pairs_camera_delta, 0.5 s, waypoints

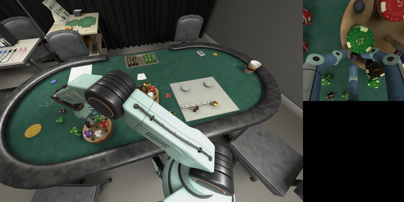R -394 111 672, -1 54 84, -44 76 -49, 29, tips 0 -22 147, 20 12 146, -19 11 147. Base. Camera 1477, 0 -56 -83

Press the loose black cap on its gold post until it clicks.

position x=+0 y=-8 z=-12 rotation rx=-1.8 ry=+0.6 rz=-0.4 grip=-1 thumb thumb_x=+0 thumb_y=+1 thumb_z=-1 index index_x=-1 index_y=-1 index_z=+0 middle middle_x=+0 middle_y=+0 middle_z=-1 | base forward=+0 left=+0 turn_left=+0.0
